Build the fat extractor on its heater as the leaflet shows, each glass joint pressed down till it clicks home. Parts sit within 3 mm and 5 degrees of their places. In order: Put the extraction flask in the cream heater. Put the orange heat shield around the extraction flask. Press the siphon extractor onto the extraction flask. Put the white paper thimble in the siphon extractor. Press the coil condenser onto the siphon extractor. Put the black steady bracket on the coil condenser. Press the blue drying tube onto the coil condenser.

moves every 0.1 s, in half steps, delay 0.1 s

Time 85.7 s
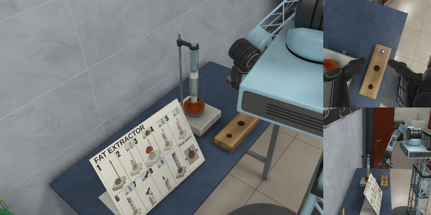C541 R570708512522588543589500455055t500460676i530625657m500538678r470617663e646588525

R527556514512536490500r500505496e486580493
R525558513512532490500r500505496e487576491
R522556514511528492500r500504496
R518550514507518495500
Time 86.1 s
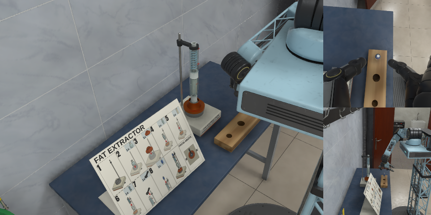C541 R576719515538583542575500434055t500460676i530625657m500538678r470622659e643604523

R514538512r500503497
R508520506r500503497
R502506501
hold
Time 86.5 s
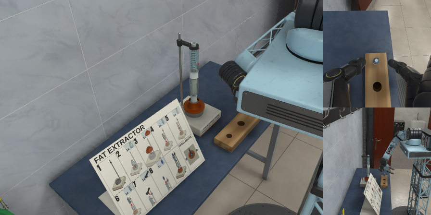C541 R579727517543580541569500428055t500460676i530625657m500538678r470621660e642611522

hold
R503518504t500501500m500498500
R506538505t500505500m500495500
R507550508
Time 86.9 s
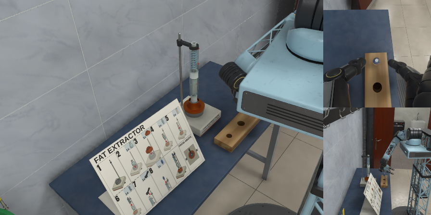C541 R579730518543580541569500428054t500460676i530625657m500538678r470620661e642611522

R505550507499500502500t500505500m500495500e500526491
R504544505t500505500m500495500e503524490
R504532502t500505500m500495500e499518493
R500516500t500505500m500495500
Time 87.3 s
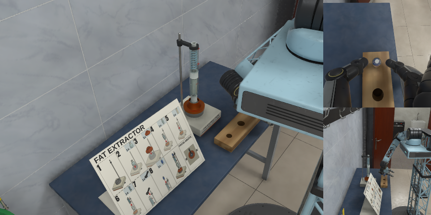C541 R580739519543581541569500428044t500465676i530625657m500532678r470620661e641617520

Rt500505500m500495500
R500500500t500505500m500495500
R500500500t500505500m500495500
Rt500504500m500495500
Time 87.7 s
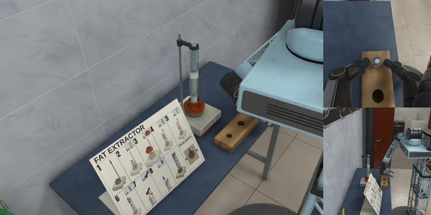C541 R580741519543581541569500428031t500471676i530625657m500526678r470620661e641618520

Rt500504500m500495500
Rt500504500m500495500
Rt500504500m500495500
Rt500504500m500499500
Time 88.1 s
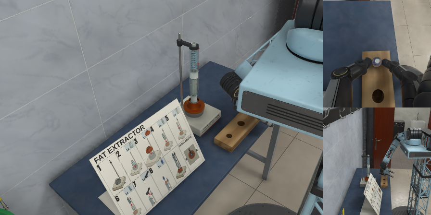C541 R580741519542581541569500428022t500475676i530625657m500521678r470620661e641618520

Rt500508497i500497502m500486494r500503498
Rt500518492i500494505m500471486r500499501
R500498500t500525488i500493506m500460478r500495504
R500488500i500492506r500492506
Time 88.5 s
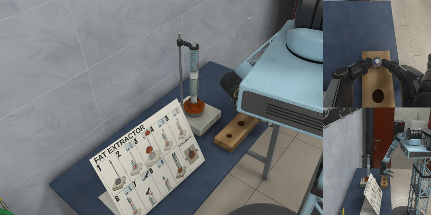C541 R580741519542581541569500428017t500478675i530621660m500519677r470621660e641618520

R500476500t500524489i500492506m500461479r500492506
R500464500i500492506r500492506
R500458500i500492505r500492505
R500460500i500492505r500493505
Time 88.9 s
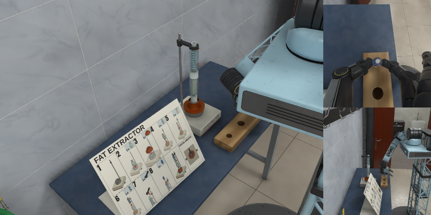C541 R580735519542581541569500428017t500479675i530612667m500519677r470611668e642615521

R500468500i500492505e508482502
R500480500i500492505r500496502e507492499
Ri500492505r500501499
Ri500494503r500501499
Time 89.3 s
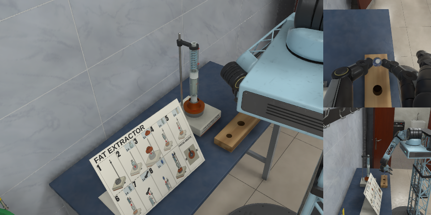C541 R580730519542581541569500428017t500479675i530603672m500519677r470605672e643610521

Rr500498501
R500496500
R495480502500498500500i500498501r500496502
R486458502500496500500i500497501r500497502
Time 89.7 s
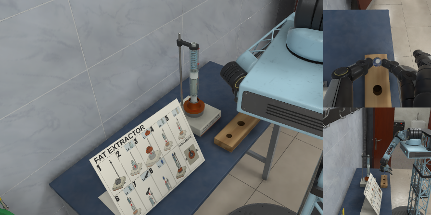C541 R580729519542581541569500428017t500479675i530597675m500519677r470603673e643610521

R475432501498494499500
R463412501498492499500r500497501e489456517
R454400501501488498500r500500499e485450521
R452398502501486498500r500500499e476442526
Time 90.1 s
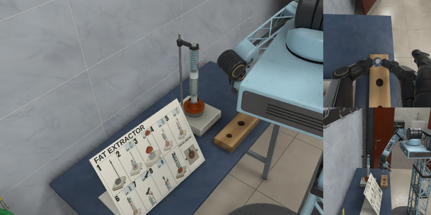C541 R574714520540581543573500432017t500479675i530594676m500519677r470599675e642603524

R449396503501484498500r500497501e468438526
R446396504500484500500r500495502e470436523
R446398504500484500500e469438520
R445398503499482497500e469440520
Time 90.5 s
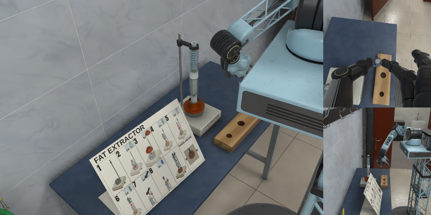C541 R563692520535581547581500441017t500479675i530594676m500519677r470597675e637590529

R442402504499482497500
R439404505501482498500
R439406505500482500500e461436514
R437410504500482500500e461444511
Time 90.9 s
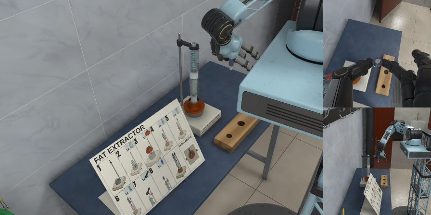C541 R551671521529581551588499452017t500479675i530594676m500519677r470595676e630577533

R439416505500484500500e457446509
R437422504501486498500e458454512
R436428503501486498500
R435432505500486500500
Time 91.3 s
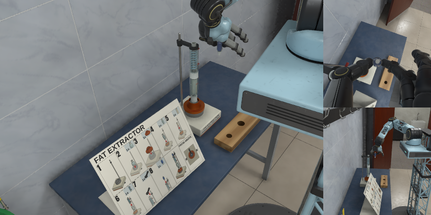C541 R538654521524581554593498462017t500479675i530594676m500519677r470595676e621565535

R434436506500488500500e445416503
R435442505500490500500e427388494
R434450502500490500500e422374485
R436458503500492500500e426384478
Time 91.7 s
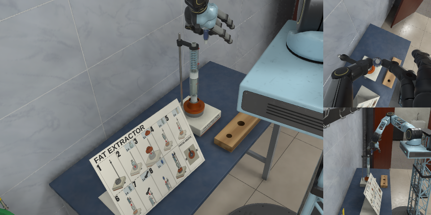C541 R524641522519580556595498470017t500479675i530594676m500519677r470595676e609549535

R447468502500494500500e446426483
R458480503499496502500e465474493
R477504502
R490518502499498502500
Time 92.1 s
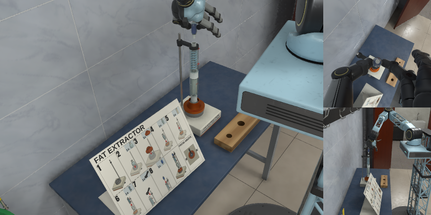C541 R514636522517581557597498474017t500479675i530594676m500519677r470595676e596533532

R498518499500498500500
hold
hold
hold
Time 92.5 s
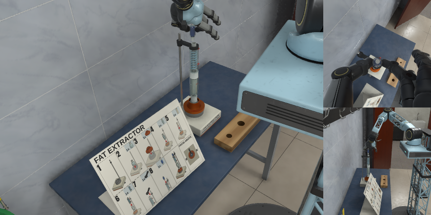C541 R513638522517581557597498475017t500479675i530594676m500519677r470595676e594535533

R504506502
R507514504
R508518502
R504518500
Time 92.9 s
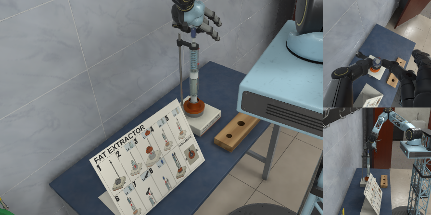C541 R514640523517581557597498475017t500479675i530594676m500519677r470595676e595535534

R500518500
R498516499
R500510500
hold
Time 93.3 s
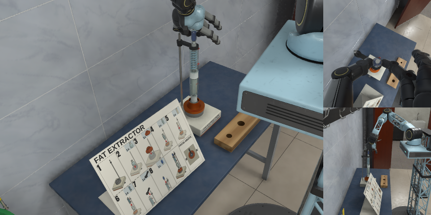C541 R514644523517581557597498475017t500479675i530594676m500519677r470595676e594538534

hold
hold
R498508499
R498516499e501518507
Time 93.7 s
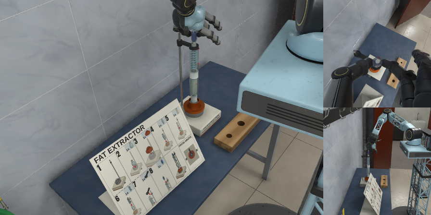C541 R514644523517581557597498475017t500479675i530594676m500519677r470595676e594538534

R500518500
R502518501
R501522498
R500526500
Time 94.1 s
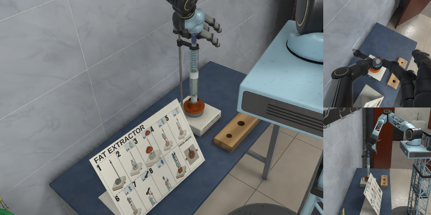C541 R514647523517580557597498475016t500479674i530594676m500519677r470595676e593540535

R501526503
hold
hold
hold
R501512503
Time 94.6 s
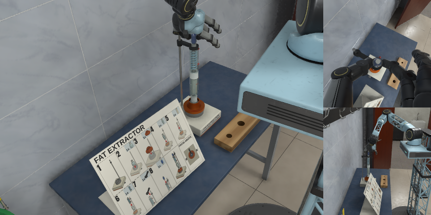C541 R514647522517580558597498475016t500479674i530594676m500519676r470595676e592541535

R503502504
R502494505
R501486503
R500486500
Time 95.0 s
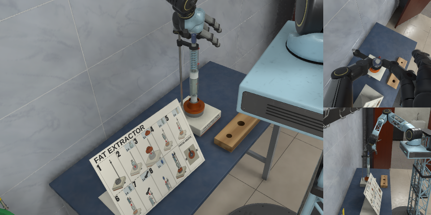C541 R514646523517581557597498475017t500479674i530594676m500519677r470595676e593540535

hold
hold
hold
R501506498e500512504
R499514497
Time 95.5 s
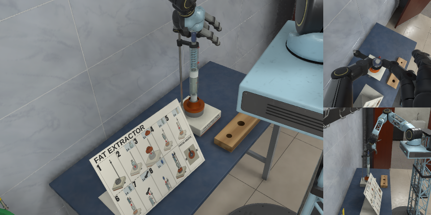C541 R514645523517581557597498475017t500479674i530594676m500519677r470595676e594538535

hold
hold
hold
hold
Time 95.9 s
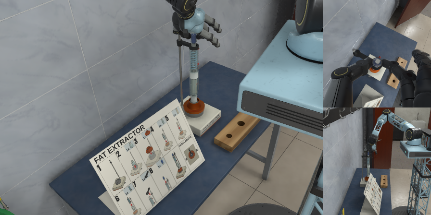C541 R514647523517581557597498475017t500479674i530594676m500519677r470595676e593540535

Rt500519492m500470486
R500498500t500506498m500489497
Rt500499500m500500501
Rm500501500
hold
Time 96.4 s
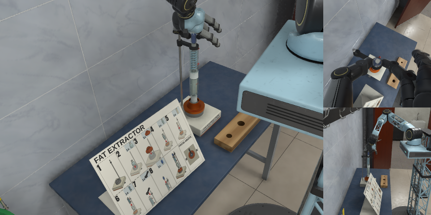C541 R514646523517581557597498475018t500478675i530594676m500519678r470595676e593540535

Rt500500499m500500499
Rt500498499m500502499
R500498500t500492500i500510495m500508499r500510495
R501482498t500486501i500517491m500514500r500519489
R498464495t500485502i500517491m500514501r500520488
R497446487t500486501i500516489m500513501r500518488e508468488
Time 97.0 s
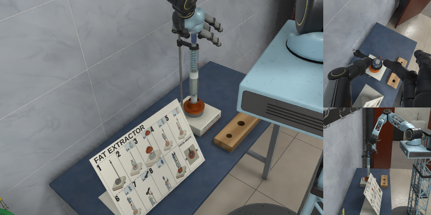C541 R514645523517581557597498475034t500470675i530602673m500528677r470604672e594539535

R493436478t500487501i500514489m500511501r500511492
R488442458t500488500i500511491m500511500r500508494
R480454434500500500500t500487500i500508494m500511500
R474464419t500487500m500512500e439482496
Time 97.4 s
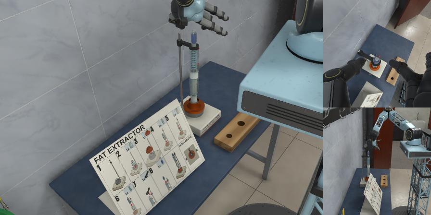C541 R513633518516581557597498475064t500455676i530621660m500543678r470622660e594531532

R476470416m500510500r500501499e429484495
R479474422e422450476
R480476429e425434466
R484480444t500499500e441434463
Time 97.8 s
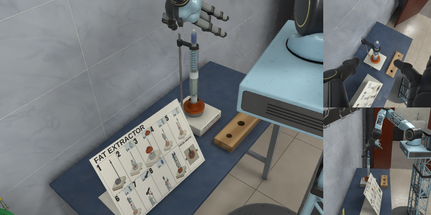C541 R509626501516581557597498475088t500443676i530625657m500554678r470624657e580524529

R488488462e459442466
R496494482e479462476
Re496486491
hold
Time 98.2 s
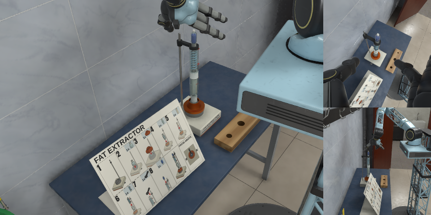C541 R506623492517580557597498475089t500443676i530625657m500555678r470625657e570513522

hold
hold
hold
hold
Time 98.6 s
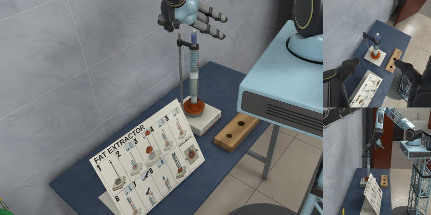C541 R506623492517581557597498475089t500443676i530625657m500555678r470625657e570513522

hold
hold
hold
hold
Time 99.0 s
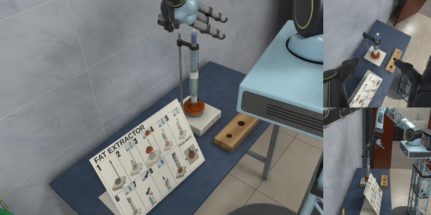C541 R506623492517581557597498475089t500443676i530625657m500555678r470625657e570513522

hold
hold
hold
hold
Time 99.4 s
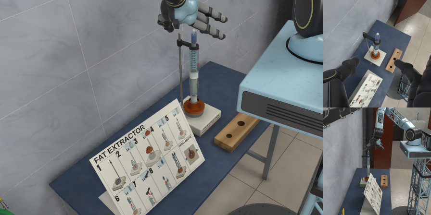C541 R506623492517581557597498475089t500443676i530625657m500555678r470625657e570513522

done
